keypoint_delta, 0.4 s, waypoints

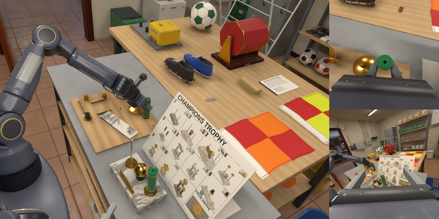R 0 518 254, 31 7 95, 94 12 -32, 110. L -2 793 952, 48 76 42, 66 0 -75, 33. Base. Camera 876, 7 65 76, 99 -10 0

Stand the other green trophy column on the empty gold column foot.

R500500500 L500486499478500524521500474 B500500500
